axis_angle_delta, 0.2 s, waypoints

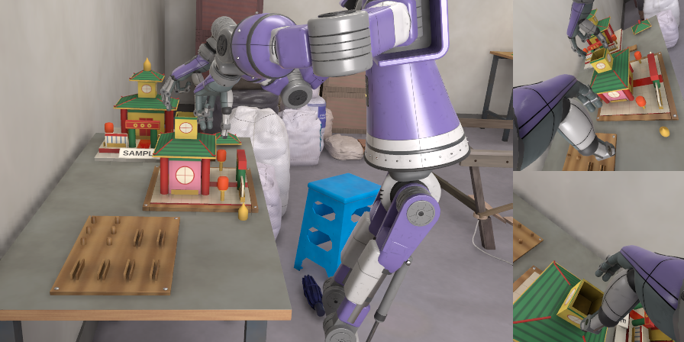R 511 -62 1020, 1 -4 -100, 98 18 0, 73, tips 15 2 124, 24 90 125, 7 91 125, -10 40 64. L 392 169 1028, 0 0 -100, -64 77 0, 64, tips 15 -7 124, 24 -86 126, 7 -86 125, -10 -40 66. Base. Camera 205 1343 1346, 7 -94 -33, -99 -9 5

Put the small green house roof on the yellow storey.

right position: -0.1 -0.9 1.2; rotation: 0.23 0.82 -0.53 0.2; gripper: 5.7; thumb: 0.0 1.0 0.0; index: 0.0 -1.0 0.0; middle: 0.0 -1.0 0.0; ring: 0.0 0.0 0.2
left position: 0.0 -0.1 0.0; rotation: 0.49 0.29 -0.82 0.3; gripper: 6.4; index: 0.0 0.1 0.0; middle: 0.0 0.0 0.0; ring: 0.0 0.0 -0.1
